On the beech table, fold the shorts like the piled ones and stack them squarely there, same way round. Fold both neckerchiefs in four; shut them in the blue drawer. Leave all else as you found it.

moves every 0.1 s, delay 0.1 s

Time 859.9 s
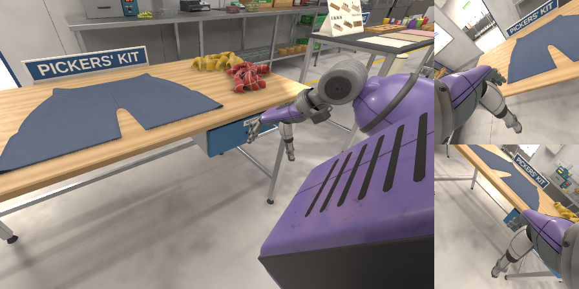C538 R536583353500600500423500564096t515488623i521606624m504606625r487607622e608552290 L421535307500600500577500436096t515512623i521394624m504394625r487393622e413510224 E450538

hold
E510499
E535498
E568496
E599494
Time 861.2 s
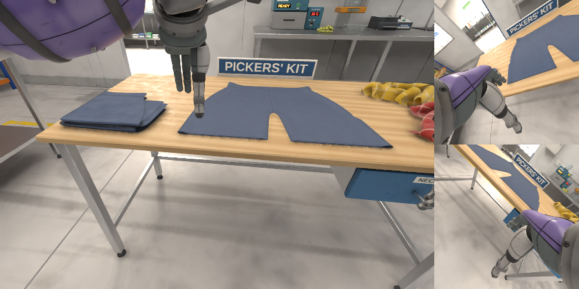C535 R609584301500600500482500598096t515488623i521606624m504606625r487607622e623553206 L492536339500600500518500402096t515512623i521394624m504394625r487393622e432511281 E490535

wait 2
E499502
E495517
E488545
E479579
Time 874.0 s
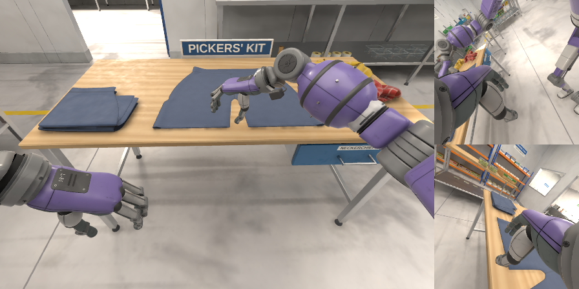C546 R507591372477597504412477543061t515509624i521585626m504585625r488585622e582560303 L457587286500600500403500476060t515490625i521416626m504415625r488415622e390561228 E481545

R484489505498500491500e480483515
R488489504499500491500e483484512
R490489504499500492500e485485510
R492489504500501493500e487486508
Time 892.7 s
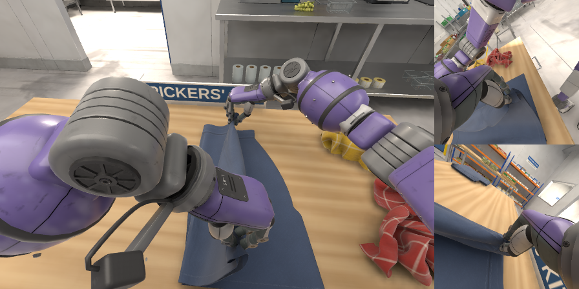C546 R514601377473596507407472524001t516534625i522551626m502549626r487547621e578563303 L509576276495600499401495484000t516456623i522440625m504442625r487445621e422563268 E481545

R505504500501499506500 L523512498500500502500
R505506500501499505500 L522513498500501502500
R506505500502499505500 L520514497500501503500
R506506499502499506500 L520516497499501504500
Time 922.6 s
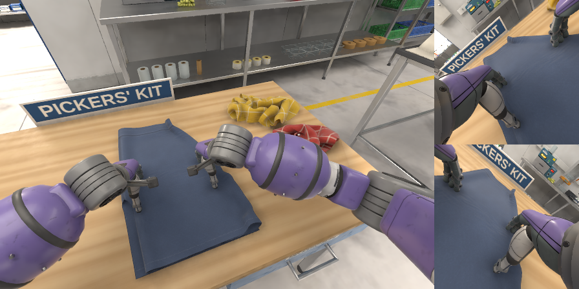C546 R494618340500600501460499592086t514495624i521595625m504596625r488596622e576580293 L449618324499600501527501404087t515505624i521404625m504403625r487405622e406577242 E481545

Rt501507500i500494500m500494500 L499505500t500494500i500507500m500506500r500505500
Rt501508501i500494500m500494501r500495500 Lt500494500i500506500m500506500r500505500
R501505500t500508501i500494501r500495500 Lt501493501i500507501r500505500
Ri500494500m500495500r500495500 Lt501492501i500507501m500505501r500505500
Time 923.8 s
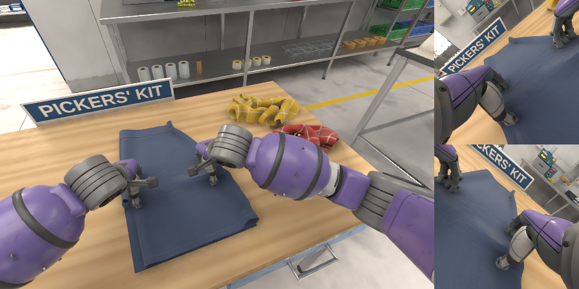C546 R494618340500600501460499591063t515504624i521582625m504582625r488577622e576580293 L449618324499600501526502404065t514497624i521417625m504416625r487424622e406577242 E481545

R501505500t500508501i500495500m500495500r500495500 Li500505500m500505500r500505500
Rt500508501i500495500m500495500r500495500 Li500505500m500505500r500505500
Ri500495500m500495500r500495500 Li500505500m500505500r500505500
R501505501i500495500m500495500r500495500 Li500505500m500505500r500505500
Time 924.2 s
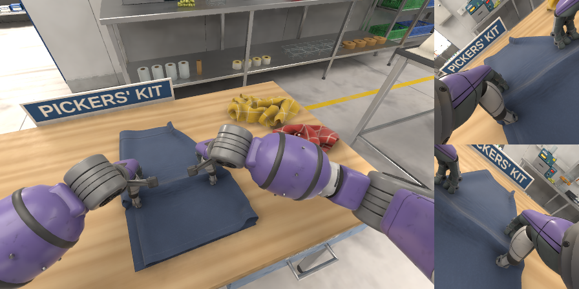C546 R494618340500600501460499591055t514507624i521578625m504577625r488570622e576580293 L449618324499600501526501404059t515494624i521421625m504420625r487430622e406577242 E481545

Ri500495500m500495500r500495500 L499505499i500505500m500505500r500505500
Ri500495500m500495500r500495500 Li500505500m500505500r500505500
Ri500495500m500495500r500495500 Lt501500500i500505500m500505500r500506500
Rt501507500i500495500m500495500r500495500 Li500506500m500505500r500506500
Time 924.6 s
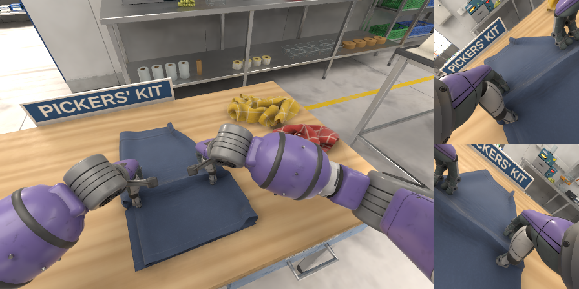C546 R494618340500600501460499591050t514508625i521573625m504573625r488564622e576580293 L449618324499600501526501404054t515494625i521425626m504424625r487436622e406577242 E481545

Ri500495500m500495500r500495500 Li500506500m500505500r500506500
R501505500t501507500i500494500m500495500r500495500 Lt500499500i500506500m500505500r500506500
Rt500508500i500494500m500495500r500495500 Li500507500m500505500r500506500
Rt500508500i500494500m500495500r500494500 Li500507500m500505500r500506499
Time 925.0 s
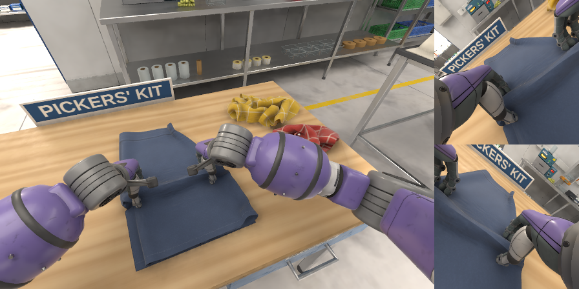C546 R494618340500600501460499591042t515511625i521568626m504567625r488558622e576580293 L449618324499600501526502404050t515494624i521430626m504429625r487443622e406577242 E481545

Rt500508500i499493500m500495500r500494500 Li500508499m500505500r500506499
Rt500508500i499493500m500495500r500494500 Li500508499m500505500r500506500
Rt500509500i500492499m500495500r500494500 Li500508499m500505500r500505500
Rt500509500i500492499m500495500 L499505499m500505500r500504500
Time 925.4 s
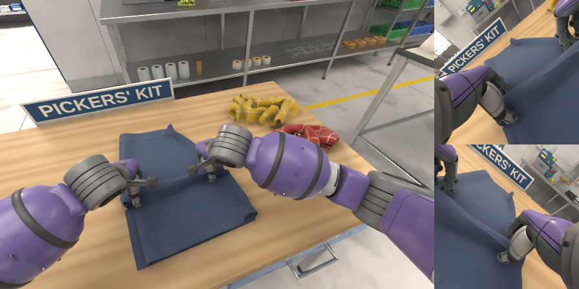C546 R494618340499600501460499591031t515516625i521562626m504561625r488551622e576580293 L449618324499600502526502404043t514494624i522437626m504435625r487450622e406577242 E481545

R501505500t501510500i500492500m500495500 Li499507500m500505500
Rt500505500i500493500m500495500 Li499507500m500505500
R501505501t500504499i500491499m500494500 Li500507499m500505500
Ri500491497m500494499 Li500504499m500506500
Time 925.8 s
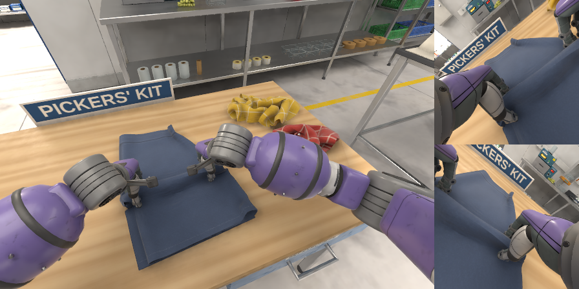C546 R494618340500600501460499592021t515519625i522555627m504556626r488547622e576580293 L449618324499600502526502404038t514494624i521442627m504441626r487453622e406577242 E481545

Rm500494499 Lm500506500
Rm500494500 Lm500506500
Rm500495500 Lm500506499
Rt502521496i499494497m500497498 Lt501483499i499506498m500503498r500499500
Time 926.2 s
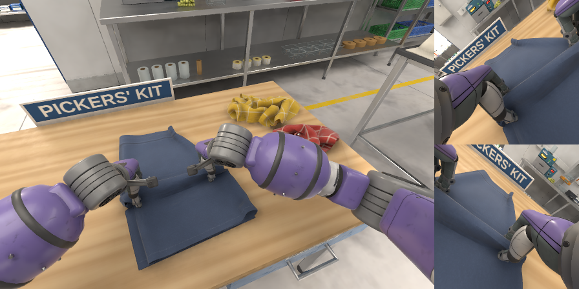C546 R494618340500600501460499592014t515518625i521545624m504549626r488547622e576580293 L449618324499600502526502404033t515494624i521445626m504447626r487453622e406577242 E481545

Rt503537489i498486493m501494495 Lt502467495i499514494m500506496
R502505500t505547481i497481489m501491493 Lt504453488i498522490m501511494r501500500
Rm501490494 Lt504457486i498522490m501512495r500501500
Rt505543482 L499505500t504465486i497522490m501511496
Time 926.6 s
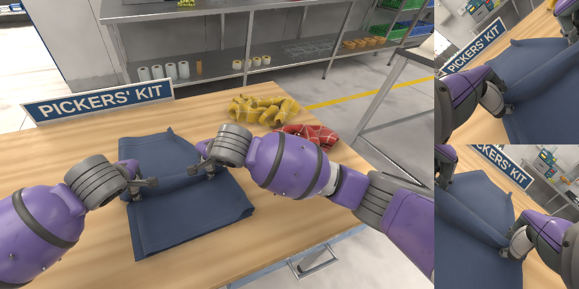C546 R494618340499600501460499591005t514525624i521544623m505547624r488548622e576580293 L449618324499600501526501404007t515474623i521452624m505452623r488452622e406577242 E481545

Rm501489495 Lt504464485i497522488m501513495
Rt506544481m502488495 Lt504462484i497522488
Lt505459483
R502505501
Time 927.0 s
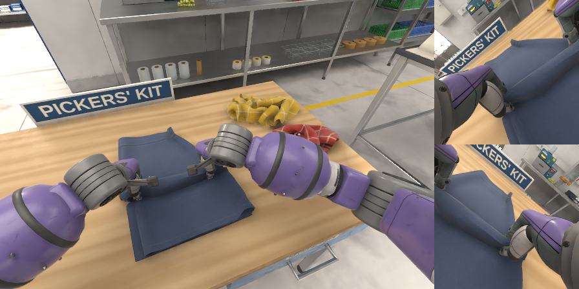C546 R494617340499600501460499591005t515526624i521545624m503547625r488548622e576580293 L449618324499600501526502404005t515475624i521455624m503454624r487453622e406577242 E481545

Rt505544480 Lt505458482
L498505499
Rm501488493
hold
R501505501
hold
hold
L499506499
hold
hold
L498505499
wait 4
L499506499
hold
hold
hold
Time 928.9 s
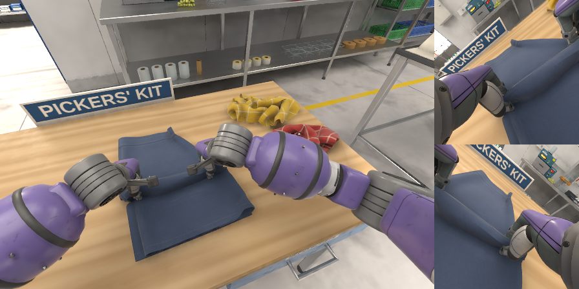C546 R494617340500600501460499591004t515527624i521545624m505547625r488548622e576580293 L449617324499600501526501404005t515474624i521455624m503454624r487453622e406577242 E481545

L498505499
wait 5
L499506499
hold
hold
L498505499
hold
hold
hold
hold
R501500501 L499500499
R501493501 L498494499500499501500
R501485501501500500500 L499485499
R502477500 L499476499501500500500
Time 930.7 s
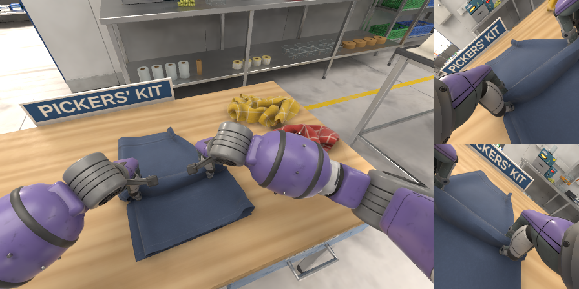C546 R494616340500600501460499592004t515528624i521546624m505547625r488548622e576579293 L449616323499600501527501404005t515474624i521454624m503454625r487453622e406577242 E481545

R502473500502500501500 L499473499502500500500
R501472500 L499473500
R501474500501501500500 L499473500501500501500
R501473501501501500500 L499472500501500501500e496488507
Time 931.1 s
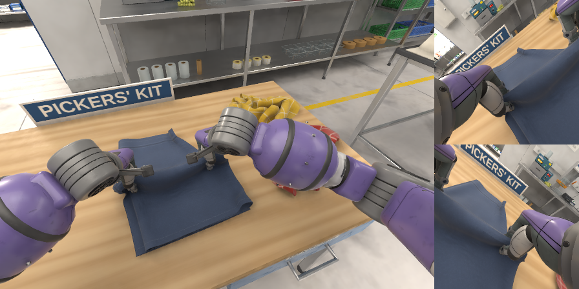C546 R494606339499600503460497591004t515528624i521546624m505547625r488548622e576577295 L449606323499600503527503404005t515474624i521454624m503454625r487453622e405574244 E481545

R501473500501500500500 L500473499502500500500e496487507
R501474500502500500500 L499474499
R501479500 L499479500501500500500
R501484501 L499483500
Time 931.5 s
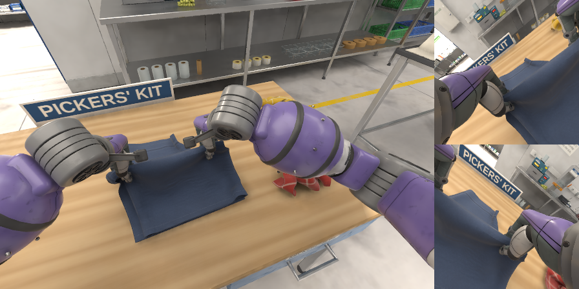C546 R495595340498600505460494592004t515528624i521547624m505547625r488548622e575573298 L449595323498600505527506404005t515474624i521454624m503454625r487453622e403570246 E481545

R501492501500500500500
L500497500
hold
L499499500
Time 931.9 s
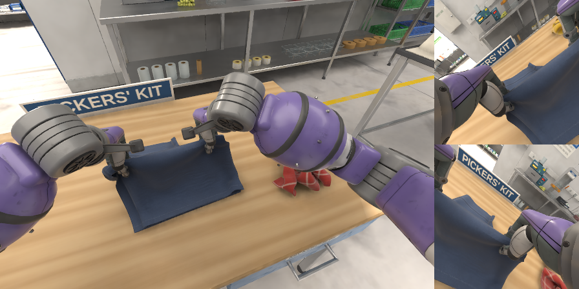C546 R495591340498600506460494592004t515528624i521547624m505547625r488548622e574572299 L449591323498600506527506404005t515474624i521454624m503454625r487453622e403568248 E481545

hold
R501499500 L499499500
R501494500501500500500 L499494500501500501500
R501487501502500501500e502492504 L499487500502500501500
R501479501502500501500 L499478500503500501500
R501473501503500501500 L499473501503499501500
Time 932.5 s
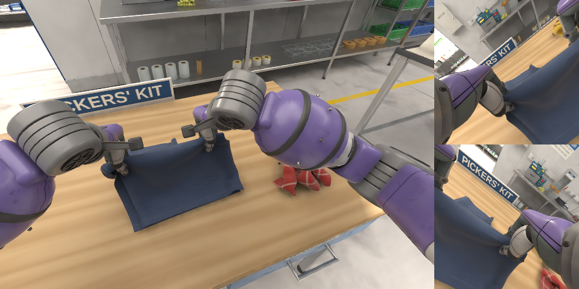C546 R495588340497600507460492591004t515528624i521547624m505547625r488548622e575571300 L449588323497600507527508404005t515474624i521454624m503454625r487453622e403567248 E481545

R501468501504500502500 L500468502504500501500
R500465501504499502500 L500466502505500501500
R500465501504499502500 L499464501505500501500
R500465502504500502500 L499465501504500501500
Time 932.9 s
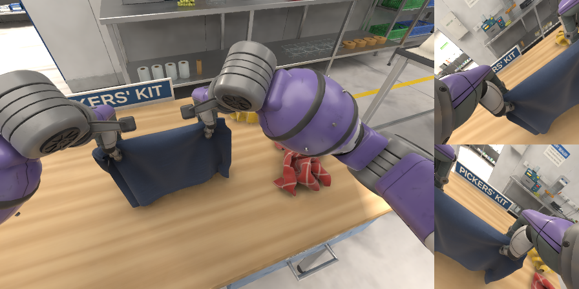C546 R494576340495599512460487591004t515528624i521547624m505547625r488548622e573566303 L449576324496599513527514405005t515474624i521454624m503454625r487453622e403563252 E481545

R499465502505500503500 L499465502506500502500e498482509
R499465503507500503500 L499465503508500502500
R499466503508500503500 L499465503508500502500
R499466503508500503500 L499466503508500502500
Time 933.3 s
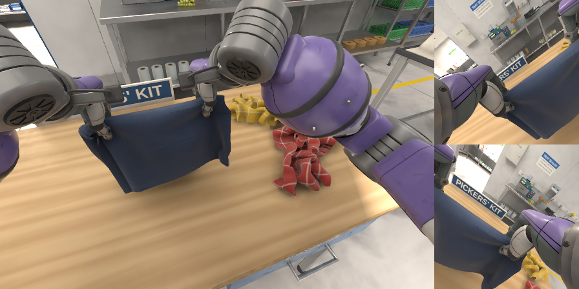C546 R494563341491598518461480590004t515528624i521547625m505547625r488548622e571561307 L448563325494598520527521406005t515474624i521454624m503454625r487453622e403556255 E481545

R500467504508500503500 L499468504508500502500
R499471504507500503500e499485506 L498471504507500502500
R499477504505500503500e500488504 L498476503506500502500
R500484503504500502500 L499483502505500501500
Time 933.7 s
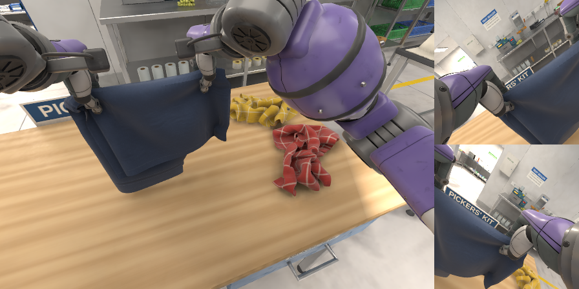C546 R493547343487594531462466586003t515529624i521547625m505547625r488548622e570555309 L448547327491594532526533409005t515473624i521454624m503453625r487453622e403551258 E481545

R500491501 L500491501
R500497500
hold
hold
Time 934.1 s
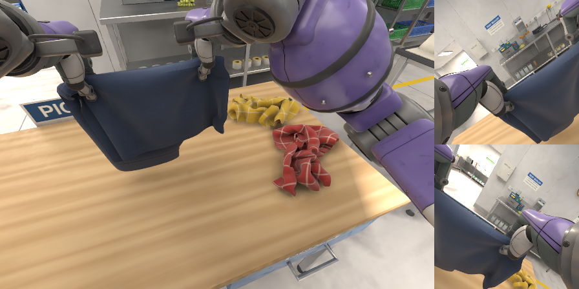C546 R493543344485593534463463585003t515529624i521547625m505547626r488548622e569554310 L447543328490593536526537411005t515473624i521453624m503453625r487453622e403549259 E481545

hold
hold
hold
hold
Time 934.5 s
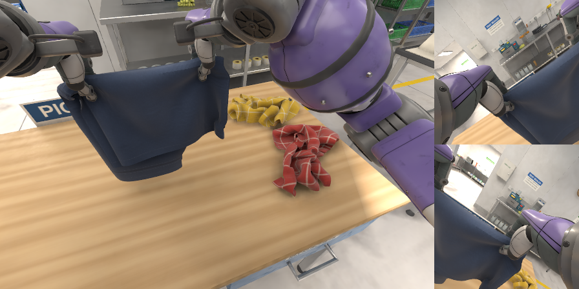C546 R493543344485593534463463585003t515529624i521547625m505547626r488548622e569554310 L447543328490593536526537411005t515473624i521453624m503453625r487453622e403549259 E481545

hold
hold
hold
hold
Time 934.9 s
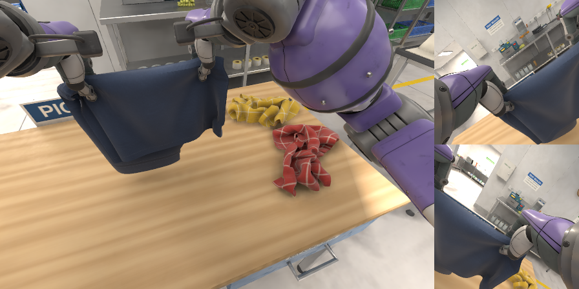C546 R493543344485593534463463585003t515529624i521547625m505547626r488548622e569554310 L447543328490593536526537411005t515473624i521453624m503453625r487453622e403549259 E481545

hold
hold
B500501500
B500502500
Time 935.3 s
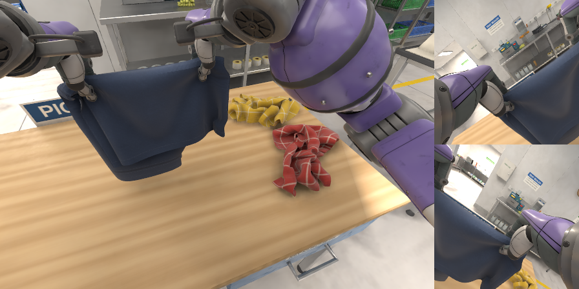C546 R493543344485593534463463585003t515529624i521547625m505547626r488548622e569554310 L447543328490593536526537411005t515473624i521453624m503453625r487453622e403549259 E481545

B499505500
B499507500
B499509500
B498510500
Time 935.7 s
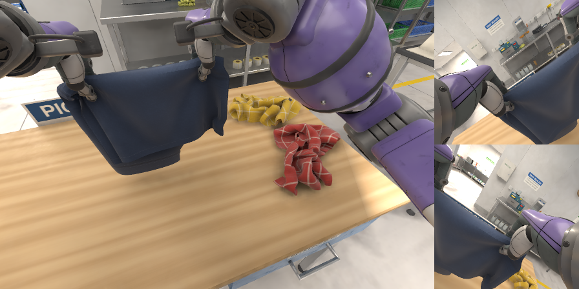C546 R493543344485593534463463585003t515529624i521547625m505547626r488548622e569554310 L447543328490593536526537411005t515473624i521453624m503453625r487453622e403549259 E481545

B498512500
B498515500
B497517501
B497518501
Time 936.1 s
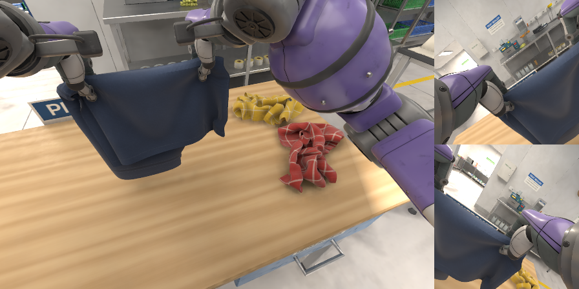C546 R493543344485593534463463585003t515529624i521547625m505547626r488548622e569554310 L447543328490593536526537411005t515473624i521453624m503453625r487453622e402549259 E481545

B497520500
B497522500
B496524500
B496525501
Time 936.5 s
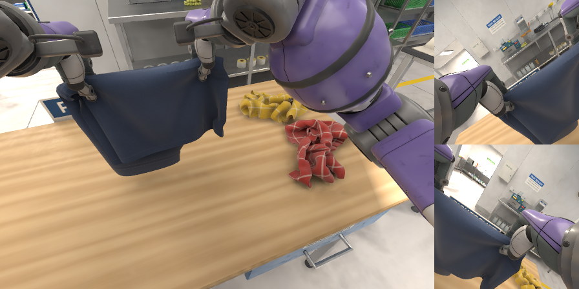C546 R493543344485593534463463585003t515529624i521547625m505547626r488548622e569554310 L447543328490593536526537411005t515473624i521453624m503453625r487453622e403549259 E481545

B496527500
B496528500
B495530500
B495531501
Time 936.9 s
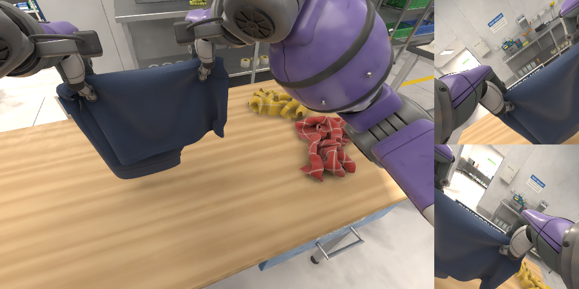C546 R493543344485593534463463585003t515529624i521547625m505547626r488548622e569554310 L447543328490593536526537411005t515473624i521453624m503453625r487453622e403549259 E481545

B495533501
B495534501
B495535500
B494536500
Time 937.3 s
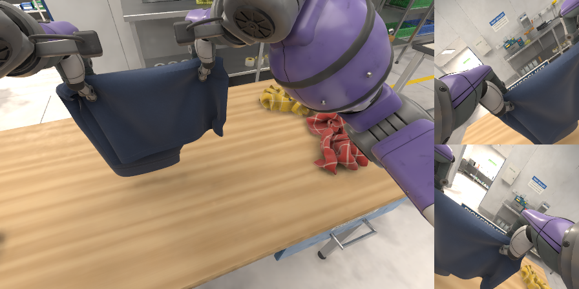C546 R493543344485593534463463585003t515529624i521547625m505547626r488548622e569554310 L447543328490593536526537411005t515473624i521453624m503453625r487453622e403549259 E481545

B494538501
B494538501
B494538501
B494540500
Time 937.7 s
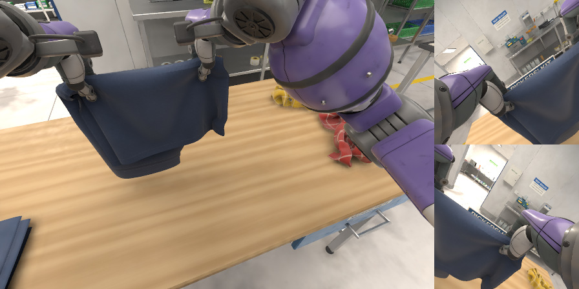C546 R493543344485593534462463585003t515529624i521547625m505547626r488548622e568554310 L447543328490593536526537411005t515473624i521453624m503453625r487453622e401549258 E481545

B494540500
B494541501
B494541501
B493542501
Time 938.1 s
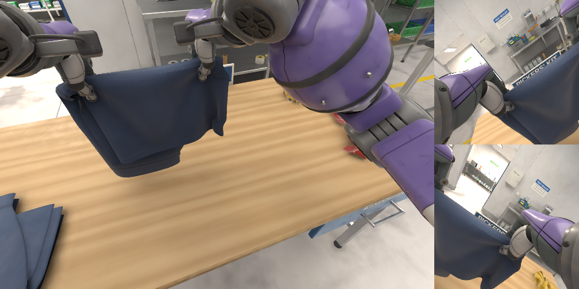C546 R493543344485593534462463585003t515529624i521547625m505547626r488548622e570554310 L448543328490593536526537411005t515473624i521453624m503453625r487453622e403549259 E481545

B493542500
B493542501
B494542501
B494542501
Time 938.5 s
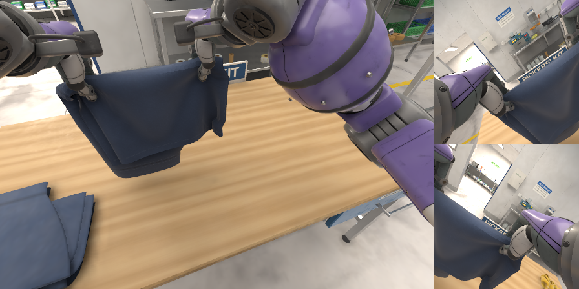C546 R493543344485593534462463585003t515529624i521547625m505547626r488548622e568554309 L447543328490593536526537411005t515473624i521453624m503453625r487453622e401549258 E481545

B494543500
B493542500
B493541501
B493541501
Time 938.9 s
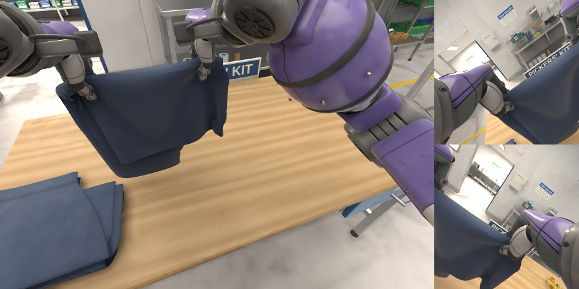C546 R493543344485593534462463585003t515529624i521547625m505547626r488548622e568554309 L447543328490593536526537411005t515473624i521453624m503453625r487453622e401549258 E481545

B494540501
B494540500
B494540500
B494539500
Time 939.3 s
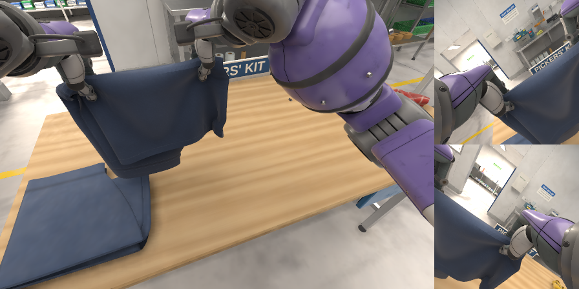C546 R493543344485593534463463585003t515529624i521547625m505547626r488548622e569554310 L447543328490593536526537411005t515473624i521453624m503453625r487453622e403549259 E481545

B494537501
B495536501
B495535501
B495534500
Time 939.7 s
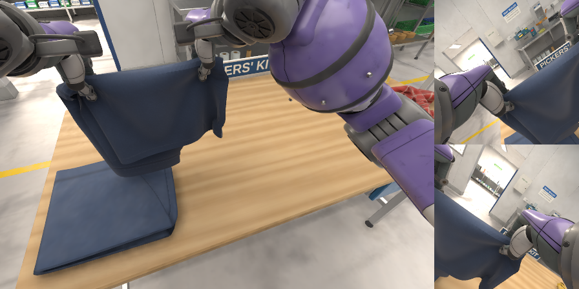C546 R493543344485593534463463585003t515529624i521547625m505547626r488548622e569554310 L447543328490593536526537411005t515473624i521453624m503453625r487453622e403549259 E481545

B495533500
B495532501
B495531501
B495529500
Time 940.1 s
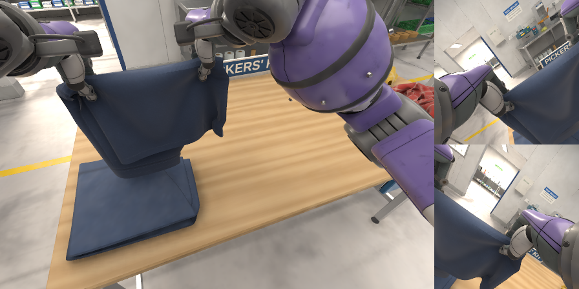C546 R493543344485593534463463585003t515529624i521547625m505547626r488548622e569554310 L447543328490593536526537411005t515473624i521453624m503453625r487453622e403549259 E481545

B496527500
B496526501
B496524501
B496523500
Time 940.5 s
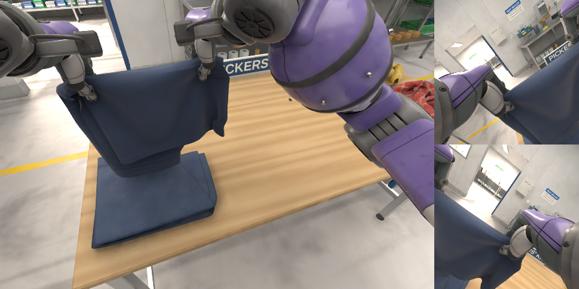C546 R493543344485593534463463585003t515529624i521547625m505547626r488548622e569554310 L448543328490593536526537411005t515473624i521453624m503453625r487453622e403549259 E481545

B497520500
B497519500
B498517500
B498516500
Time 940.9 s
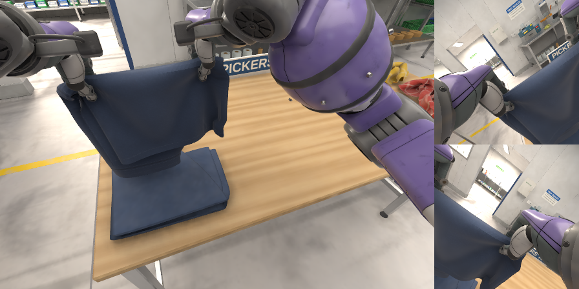C546 R493543344485593534463463585003t515529624i521547625m505547626r488548622e569554310 L448543328490593536526537411005t515473624i521453624m503453625r487453622e403549259 E481545

B498513501
B498511501
B498509500
B499508500
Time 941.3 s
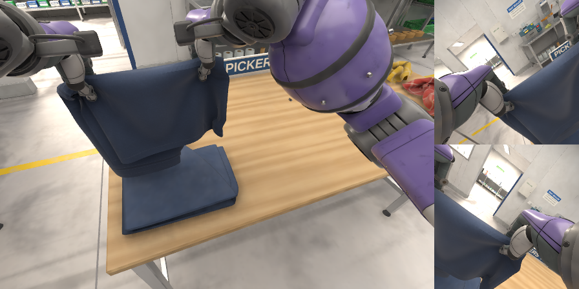C546 R493543344485593534463463585003t515529624i521547625m505547626r488548622e570554310 L448543328490593536526537411005t515473624i521453624m503453625r487453622e403549259 E481545

B499505500
B500503500
hold
hold
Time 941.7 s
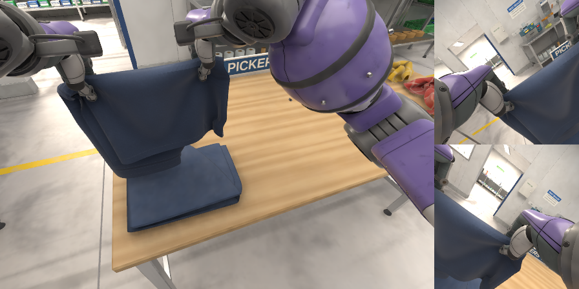C546 R493543344485593534462463585003t515529624i521547625m505547626r488548622e570554310 L448543328490593536526537411005t515473624i521453624m503453625r487453622e403549259 E481545

hold
hold
hold
R500500500 L500500500
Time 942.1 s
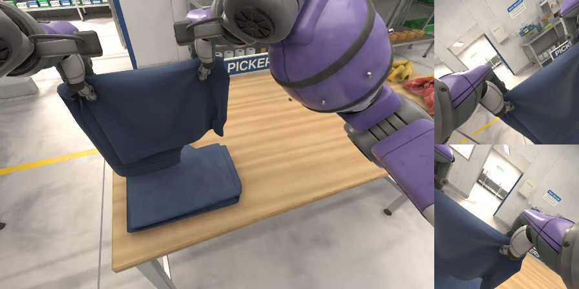C546 R493543344485593534463463585003t515529624i521547625m505547626r488548622e569554310 L447543328490593536526537411005t515473624i521453624m503453625r487453622e403549259 E481545

hold
hold
hold
hold
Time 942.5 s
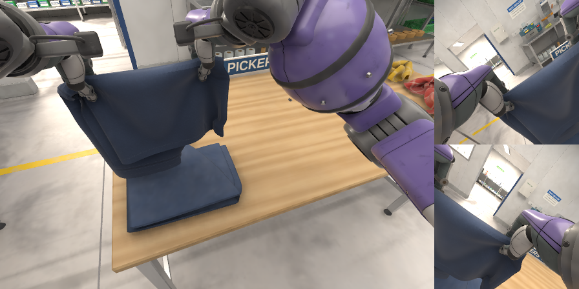C546 R493543344485593534463463585003t515529624i521547625m505547626r488548622e569554310 L447543328490593536526537411005t515473624i521453624m503453625r487453622e403549259 E481545

hold
hold
hold
hold
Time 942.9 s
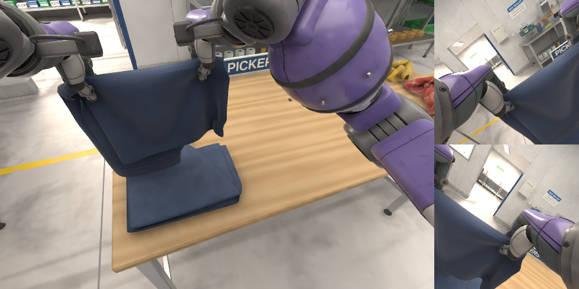C546 R493543344485593534463463585003t515529624i521547625m505547626r488548622e569554310 L447543328490593536526537411005t515473624i521453624m503453625r487453622e403549259 E481545

hold
hold
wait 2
R499499504 L499499504
R498499508 L498499509
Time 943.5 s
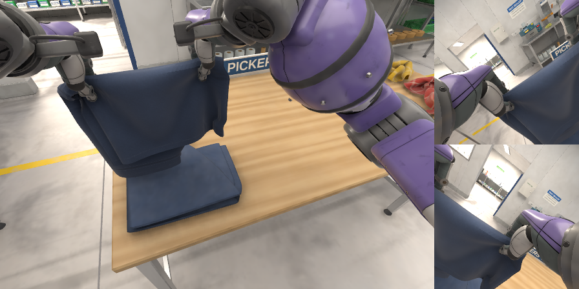C546 R493543344485593534462463585003t515529624i521547625m505547626r488548622e569554310 L447543328490593536526537411005t515473624i521453624m503453625r487453622e403549259 E481545

R497500514 L497500514
R496500518 L496499517
R495499522 L494499522
R494499525 L493498526
